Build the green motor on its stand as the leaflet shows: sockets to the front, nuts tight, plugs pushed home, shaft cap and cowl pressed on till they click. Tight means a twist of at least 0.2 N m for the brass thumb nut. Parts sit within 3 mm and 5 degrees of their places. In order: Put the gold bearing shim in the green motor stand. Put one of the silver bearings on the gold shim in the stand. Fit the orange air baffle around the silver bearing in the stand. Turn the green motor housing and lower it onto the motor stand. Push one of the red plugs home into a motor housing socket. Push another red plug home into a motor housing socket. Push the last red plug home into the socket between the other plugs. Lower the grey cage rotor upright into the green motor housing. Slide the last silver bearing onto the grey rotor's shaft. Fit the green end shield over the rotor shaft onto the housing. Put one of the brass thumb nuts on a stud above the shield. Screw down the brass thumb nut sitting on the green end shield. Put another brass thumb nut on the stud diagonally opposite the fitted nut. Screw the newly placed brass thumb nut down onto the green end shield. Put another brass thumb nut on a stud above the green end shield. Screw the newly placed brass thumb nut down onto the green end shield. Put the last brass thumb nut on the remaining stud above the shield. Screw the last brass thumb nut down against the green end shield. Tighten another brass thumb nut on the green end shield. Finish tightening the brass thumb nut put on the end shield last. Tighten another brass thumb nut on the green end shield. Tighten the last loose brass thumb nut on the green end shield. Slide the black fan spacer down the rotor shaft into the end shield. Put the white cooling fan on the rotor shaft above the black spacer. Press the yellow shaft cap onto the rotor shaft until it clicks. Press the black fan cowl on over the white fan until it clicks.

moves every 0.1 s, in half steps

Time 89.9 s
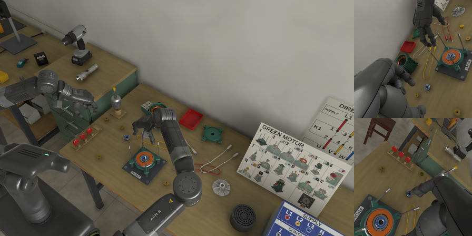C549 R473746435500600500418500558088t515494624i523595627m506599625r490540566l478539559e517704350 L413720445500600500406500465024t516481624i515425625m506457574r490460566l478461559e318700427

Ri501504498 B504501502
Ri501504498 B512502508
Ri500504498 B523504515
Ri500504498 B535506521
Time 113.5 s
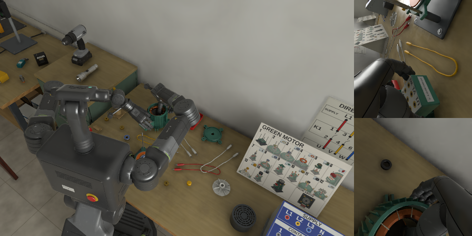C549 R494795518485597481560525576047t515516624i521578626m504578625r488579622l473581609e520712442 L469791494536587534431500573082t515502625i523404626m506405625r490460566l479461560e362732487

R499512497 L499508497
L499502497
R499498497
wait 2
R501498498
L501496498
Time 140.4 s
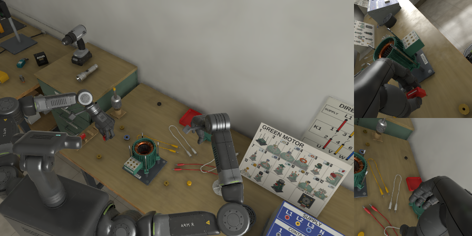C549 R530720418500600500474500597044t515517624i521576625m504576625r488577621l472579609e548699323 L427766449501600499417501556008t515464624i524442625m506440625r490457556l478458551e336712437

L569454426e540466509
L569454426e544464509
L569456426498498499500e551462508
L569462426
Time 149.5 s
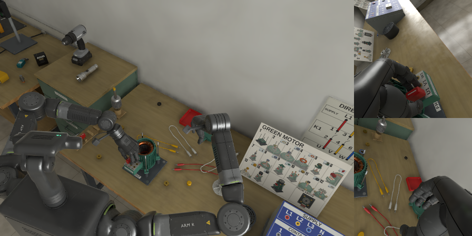C549 R530720418500600500474500597044t515517624i521576625m504576625r488577621l472579609e548699324 L456770420502600498415502553021t515471624i524435626m506435625r490460566l479461560e360708442

hold
hold
L498482499t500502501i499498500m500497501
L497464501
L492436503m500498500
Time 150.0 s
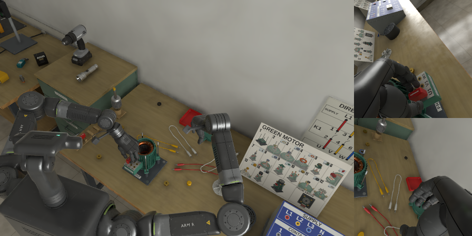C549 R530720418500600500474500597044t515517624i521576625m504576625r488577621l472579609e548699324 L456767420501600499415502553024t514473625i523434626m506433626r490460566l479461560e360707441

L482422510500502500500e481466494
L457446531e461480493
L433488551499502502500e441510495
L420520560499502502500e430530495
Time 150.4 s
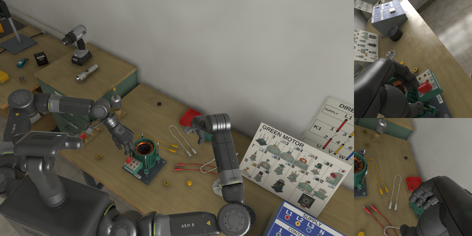C549 R531720418500600500474500597044t515517624i521576625m504576625r488577621l472579609e548699324 L448757426501600499416502554025t514473625i523433626m506433625r490460566l479461560e351704440

L418530560500504500500e432530491
L421536559e437532489
L422538557502504501500e444532488
L423542558501504503500e451528487
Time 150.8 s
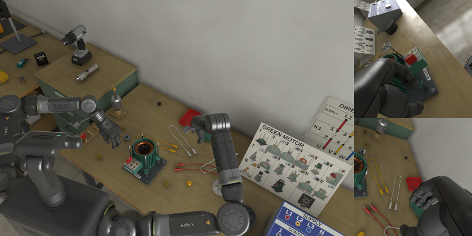C549 R530720418500600500474500597044t515517624i521576625m504576625r488577621l472579609e548699324 L432765439501600499417502556025t514473625i523433626m506433625r490460566l479461560e338711438

L423540558e456522485
L421540559500502500500
L422542557502504501500
L421542559
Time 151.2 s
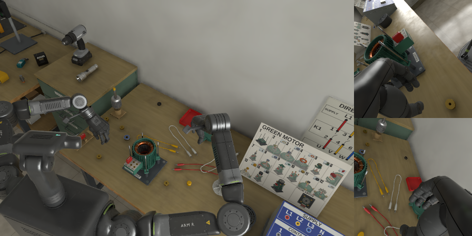C549 R530720418500600500474500597044t515517624i521576625m504576625r488577621l472579609e548698323 L416774451501600499418501557025t514473625i523433626m506433625r490460566l479461560e329716434

L423540558501504503500
L423540558e482514492
L423540558e485512493
L423540558502502501500e491516496
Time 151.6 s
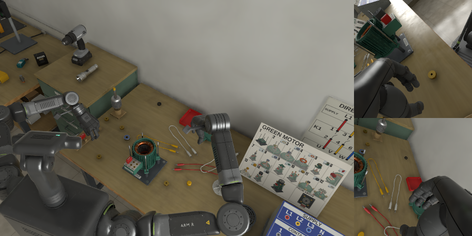C549 R530720418500600500474500597044t515517624i521576625m504576625r488577621l472579609e548699324 L399783463500600499419500559025t514473625i523433626m506433625r490460566l479461560e325720432

L428536553502504501500e495518496
L438530544e504514502
L455522532500502500500
L477512516
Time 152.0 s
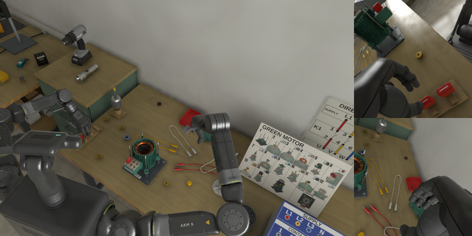C549 R530720418500600500474500597044t515517624i521576625m504576625r488577621l472579609e548699323 L387789473500600499420501560025t514473625i523433626m506433625r490460566l479461560e324723432

L492504503
hold
hold
hold
L500498500
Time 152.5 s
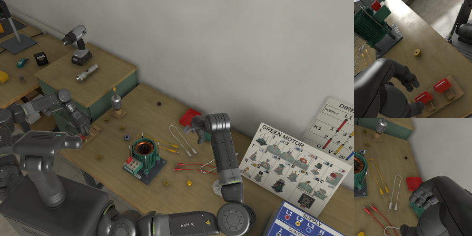C549 R530720418500600500474500597044t515517624i521576625m504576625r488577621l472579609e548699323 L386790473500600500420500561025t514473625i523433626m506433625r490460566l479461560e324724432

hold
hold
L501498498
hold
hold
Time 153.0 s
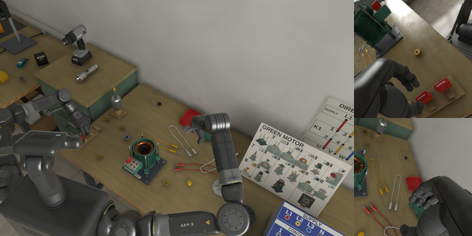C549 R530720418500600500474500597044t515517624i521576625m504576625r488577621l472579609e548699323 L386790474500600500420500561025t514473625i523433626m506433625r490460566l479461560e325724432

L496514498502498501500
L494528499502496501500
L494534499500496500500
L498528499
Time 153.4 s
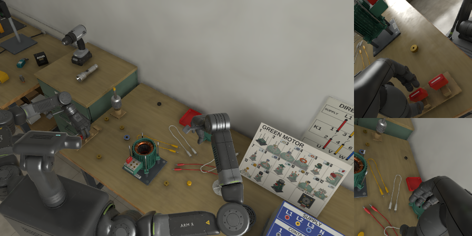C549 R530720418500600500474500597044t515517624i521576625m504576625r488577621l472579609e548699323 L385796474500600500419500559025t514473625i523433626m506433625r490460566l479461560e325726432

L501516498
hold
hold
L498498499
L498498499t501495499i500504499m500503500
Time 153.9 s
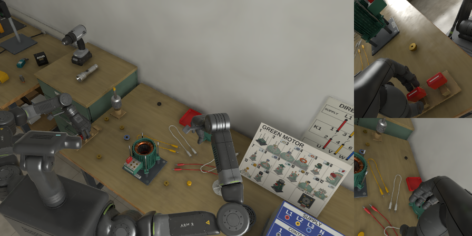C549 R530720418500600500474500597044t515517624i521576625m504576625r488577621l472579609e548699323 L385797474500600500419500559025t514473625i523433626m506433625r490460566l479461560e325727432

Lt501493499i500506499m500505500
Lt500494500i500505500
Li500504500m500505500
Lt500497500i500504500m500505500
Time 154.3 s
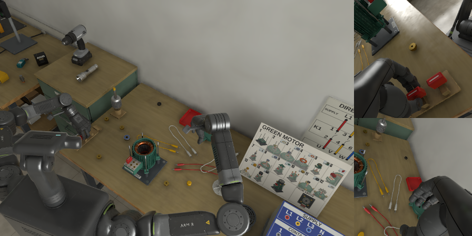C549 R530720418500600500474500597044t515517624i521576625m504576625r488577621l472579609e548699323 L385797474500600500419500559013t515467625i523439625m506438625r490460566l479461560e325727432

Lt500496500i500505500m500505500
Lt500499500m500505500
Lt500496498i500501499m500501499
Lt501490497i499502499m499503498r500500498l500499498
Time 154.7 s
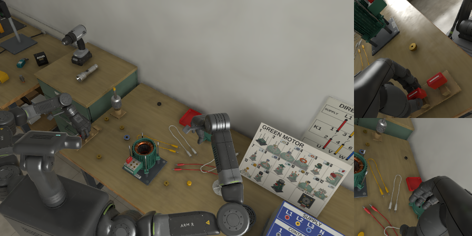C549 R530720418500600500474500597044t515517624i521576625m504576625r488577621l472579609e548699323 L385797474500600500419500559010t515467625i524442626m507442626r490460566l479461560e325727432

Lt502484495i499504498m499505497r500500497l501500497
Li499506498l501499497
Li499508498m500507497r500500497l501499497
Lr500500497
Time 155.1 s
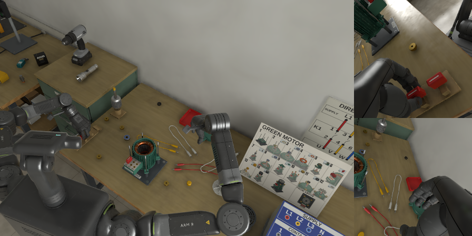C549 R530720418500600500474500597044t515517624i521576625m504576625r488577621l472579609e548699323 L385797474500600500419500559008t515464624i523441625m506441625r491460563l479460556e325727432

Ll500500498
Li499507497r500500497l500500498
L498494499
L498476499r499499497l500499498
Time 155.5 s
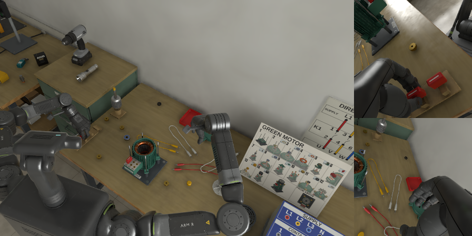C549 R530720418500600500474500597044t515517624i521576625m504576625r488577621l472579609e548699323 L385797474500600500419500559008t515465624i524441625m506441625r491460559l479460554e325727432

L499456497
L499450497e492474499
L499456497t501486496r500499498l500499498
L498474499
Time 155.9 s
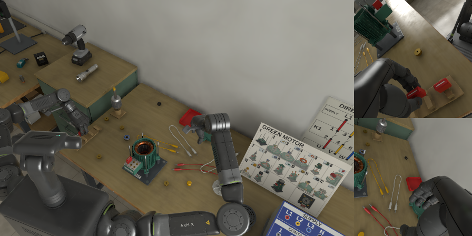C549 R530720418500600500474500597044t515517624i521576625m504576625r488577621l472579609e548699323 L385788474500600500419500559008t515465624i524441625m506441625r490459557l478459552e323723432

L498490499
Lr500498499
hold
L502494496
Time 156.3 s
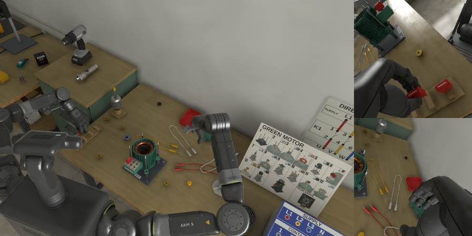C549 R530720418500600500474500597044t515517624i521576625m504576625r488577621l472579609e548699324 L385787474500600500419500559008t515465625i524441625m506441625r490457555l478458551e323722432

L511476490
L524456480
L546446462
L563446447
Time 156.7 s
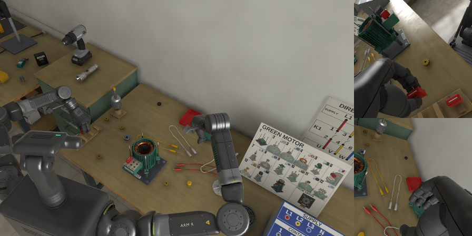C549 R530720418500600500474500597044t515517624i521576625m504576625r488577621l472579609e548699323 L392779468500600500419500559008t515465625i524441625m506441625r490457555l478458551e323720431

L576450440e512474508
L579456437e519476511
L579462437e522478510
L580464435e527480512
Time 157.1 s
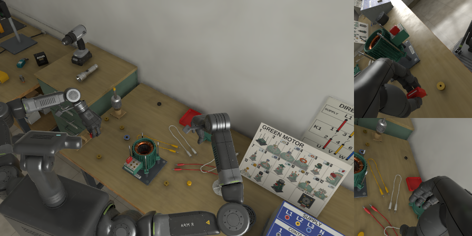C549 R530720418500600500474500597044t515517624i521576625m504576625r488577621l472579609e548699324 L409770456499600500419499559008t515465625i524441625m506441625r490457555l478458551e326715433

L580466435
L580468435
L581462438
L580466435e552476517
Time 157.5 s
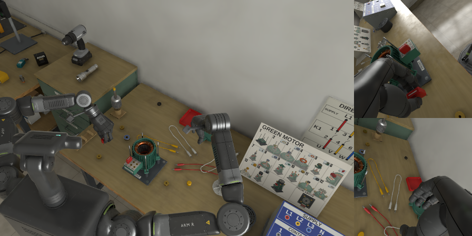C549 R530720418500600500474500597044t515517624i521576625m504576625r488577621l472579609e548699324 L427763443499600500419499559008t515465625i524441625m506441625r490457555l478458551e334711437

L580466435e559470516
L580466435498498499500e564468514
L579466437
L580468435
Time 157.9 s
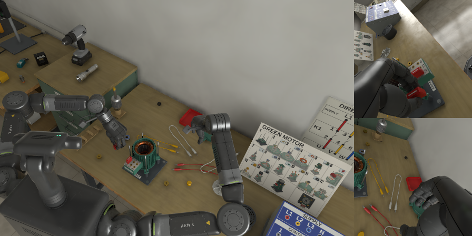C549 R530720418500600500474500597044t515517624i521576625m504576625r488577621l472579609e548699324 L444757430499600499419500558008t515465625i524441625m506441625r490457555l478458551e348705440

L580468435
L578476434e579470501
L574496439
L567518445
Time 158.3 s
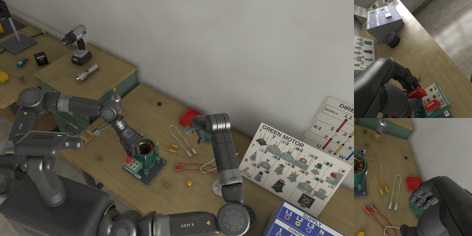C549 R531720418500600500474500597044t515517624i521576625m504576625r488577621l472579609e548699324 L461754417499600499419499558008t515465625i524441625m506441625r490457555l478458551e364700440

L539538467500500500500
L512546488
L497534501
hold
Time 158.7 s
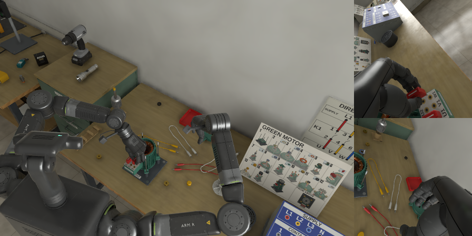C549 R530720418500600500474500597044t515517624i521576625m504576625r488577621l472579609e548699324 L464762414499600499419499558008t515465625i524441625m506441625r490457555l478458551e371704441

hold
hold
L497498497
L496502498e503498499
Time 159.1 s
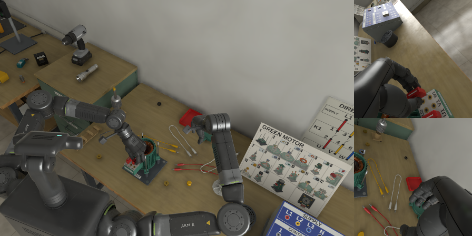C549 R531720418500600500474500597044t515517624i521576625m504576625r488577621l472579609e548699324 L464762414499600499419499558008t515465625i524441625m506441625r490457555l478458551e370704441

L496506500e500500500
L497508501e504502500
L496510498e502506501
L498508499e502506501
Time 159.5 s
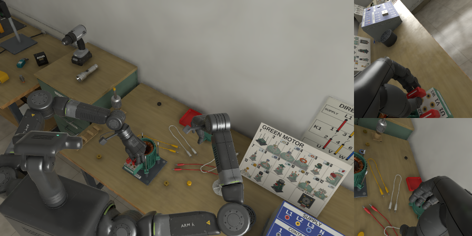C549 R530720418500600500474500597044t515517624i521576625m504576625r488577621l472579609e548699324 L464764414499600499419500558008t515465625i524441625m506441625r490457555l478458551e371704441

L496510498e502506501
L498508499e502506501
L496508498e504504500
L498508499e502506501
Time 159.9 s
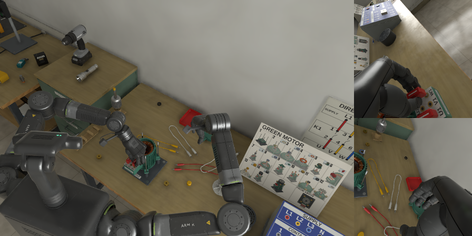C549 R530720418500600500474500597044t515517624i521576625m504576625r488577621l472579609e548699324 L464766414499600499419499558008t515465625i524441625m506441625r490457555l478458551e371706441

L498508499e502506501
Le504502500
L498498499
L496496498
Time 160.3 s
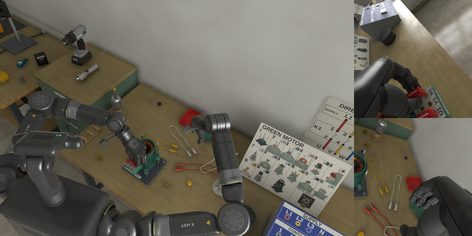C549 R530720418500600500474500597044t515517624i521576625m504576625r488577621l472579609e548699324 L464767414499600499419499558008t515465625i524441625m506442625r490457555l478458551e371706441

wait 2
R496498498
hold
Lt501483493i498509497m499508496r500500501l500500501
Lt504469485i497516493m499515492r500501502
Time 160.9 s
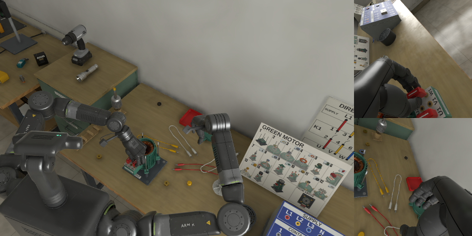C549 R530720418500600500474500597044t515517624i521576625m504576625r488577621l472579609e548699324 L464767414499600499419500558008t515465624i523441625m506442625r490457556l478458551e371706441

Lt507456473i496523489m498522488
Lt507456473i496524488m498522487r499500500
Lm497523487
hold
hold
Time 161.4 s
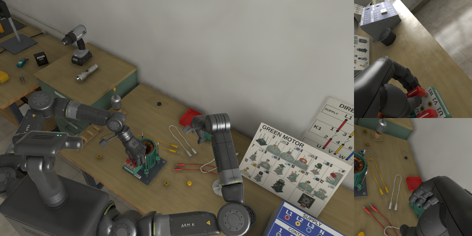C549 R530720418500600500474500597044t515517624i521576625m504576625r488577621l472579609e548699324 L464767414499600499419500558006t515463624i524442625m507442625r489457557l478458552e371706441

hold
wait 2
L495500498
hold
hold
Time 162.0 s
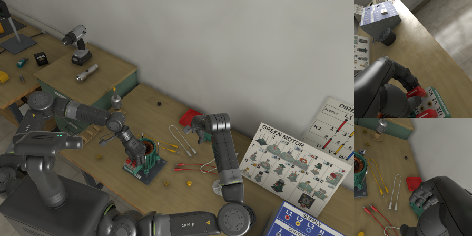C549 R530720418500600500474500597044t515517624i521576625m504576625r488577621l472579609e548699324 L464767414499600499419500558006t515463624i524442625m507442625r489457557l478458552e370706441

hold
L496502498
L496506498
L496508498
L496510498
L496512498
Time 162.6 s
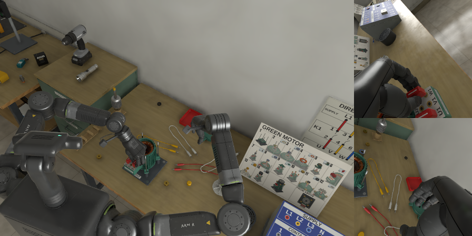C549 R530720418500600500474500597044t515517624i521576625m504576625r488577621l472579609e548699324 L464768414499600499419500558006t515463624i524442625m507442625r489457557l478458552e371706441

L496512498
L495510498
L495512498
L495516498
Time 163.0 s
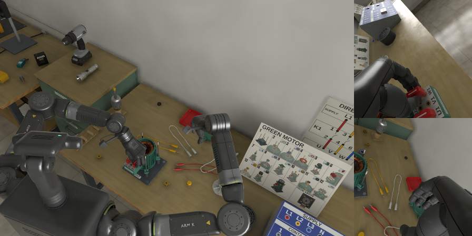C549 R530720418500600500474500597044t515517624i521576625m504576625r488577621l472579609e548699324 L464769414500600499419500558006t515463624i524442625m507442625r489457557l478458552e371707441

L496516498
L495518498
L495520498
L496520498
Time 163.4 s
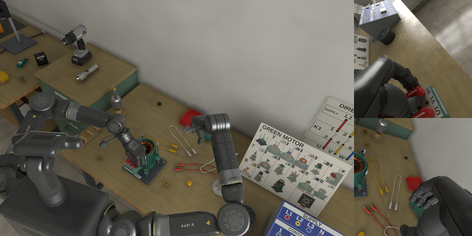C549 R530720418500600500474500597044t515517624i521576625m504576625r488577621l472579609e548699324 L464770414500600499418500558006t515463624i524442625m507442625r489457557l478458552e371708441

L495518498
L495518498
hold
hold
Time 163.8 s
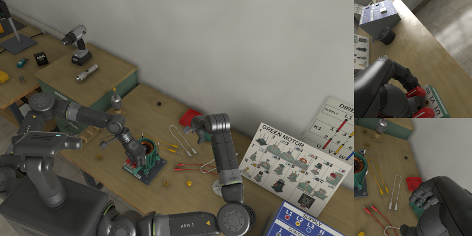C549 R530720418500600500474500597044t515517624i521576625m504576625r488577621l472579609e548699324 L464770414500600499418500558006t515463624i524442625m507442625r489457557l478458552e371708441

L498498499500500500500
hold
L498500499
hold
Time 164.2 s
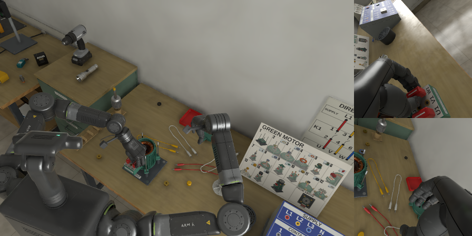C549 R530720418500600500474500597044t515517624i521576625m504576625r488577621l472579609e548699324 L464770414500600499418500558006t515463624i524442625m507442625r489457557l478458552e370708441

L496498498
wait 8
Lt503471486i497514494m498514493
Lt500495498i500503499m500503499
Lt500501500i500499500m500499500
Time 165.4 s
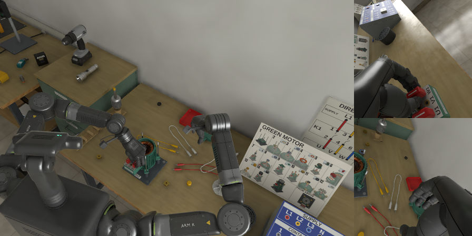C549 R530720418500600500474500597044t515517624i521576625m504576625r488577621l472579609e548699324 L464770414500600499418500558009t515465624i524441625m507441625r489457557l478458552e370708441

Lt500501500i500499500m500499500
Lt500501500i500498500m500498500
Lt500501500i500498500m500498500
Lt500506500i500494500m500494500r500500502l500501502
Li500494500m499495500r500500504l500501503
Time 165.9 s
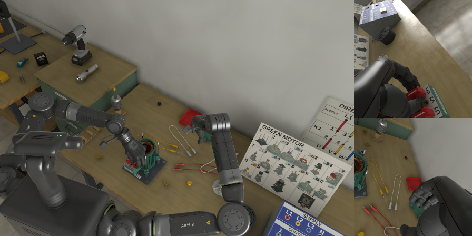C549 R530720418500600500474500597044t515517624i521576625m504576625r488577621l472579609e548699324 L464770414500600499418500558015t515467624i524438625m507438625r489457557l478458552e370708441

Li500497500m499497500r501502506l501502505
Li500501500m499500500r500500504l501501503
Lt500504501r501503505
Lt501505501i500501500r500502505l500500502
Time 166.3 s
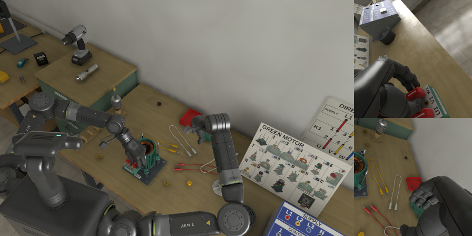C549 R530720418500600500474500597044t515517624i521576625m504576625r488577621l472579609e548699324 L464770414500600499418500558018t515468624i524435625m506435625r490459562l478460556e370708441

Lt501506501r500501505
Lt501506501
Lt501507501r500498503l500500501
L500492500t501510501i500497500m500498500r500498503
L498476499499502502500t501511501l501500501
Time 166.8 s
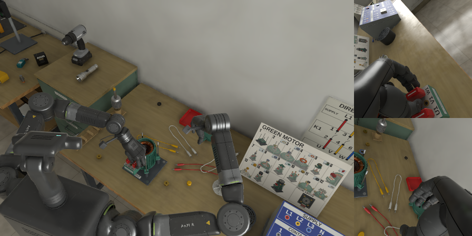C549 R530720418500600500474500597044t515517624i521576625m504576625r488577621l472579609e548699324 L464770414500600499418500558020t515470624i524435625m506435625r490461567l478460558e370708441

L495452502t501510501m500498500
L484428510t501507501r500499501l501501501
L462428520t500503500r500500499e462464496
L433462536t500496500r500500498
